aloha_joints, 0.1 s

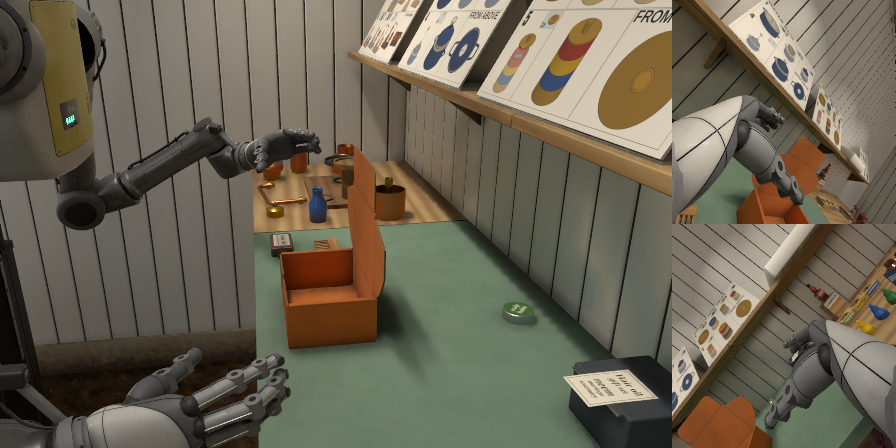R joints -40 37 1 111 12 33 107, 367 -444 958, 65 76 8, 74 -65 15, 104, tips 9 -10 133, 25 112 135, 7 113 135, -11 113 131. L joints -14 15 9 132 98 -45 11, 467 173 1040, 16 -99 -1, -92 -14 -37, 104, tips 9 10 133, 25 -112 135, 7 -113 135, -11 -113 131. Torso joints 781. Base. Camera 409 -977 1304, 13 93 -35, 99 -14 -1
[-0.237, 0.270, 0.149, 2.303, 1.713, -0.781, 0.194, 1.00, 0.009, 0.010, 0.133, 0.025, -0.112, 0.135, 0.007, -0.113, 0.135, -0.011, -0.113, 0.131, -0.703, 0.651, 0.010, 1.938, 0.215, 0.570, 1.867, 1.00, 0.009, -0.010, 0.133, 0.025, 0.112, 0.135, 0.007, 0.113, 0.135, -0.011, 0.113, 0.131, 0.781, 0.000, 0.000, 0.000]

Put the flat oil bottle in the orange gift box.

[-0.239, 0.271, 0.154, 2.302, 1.721, -0.784, 0.190, 1.00, 0.009, 0.010, 0.133, 0.025, -0.112, 0.135, 0.007, -0.113, 0.135, -0.011, -0.113, 0.131, -0.707, 0.647, 0.011, 1.944, 0.213, 0.567, 1.864, 1.00, 0.009, -0.010, 0.133, 0.025, 0.112, 0.135, 0.007, 0.113, 0.135, -0.011, 0.113, 0.131, 0.781, 0.015, -0.027, 0.013]
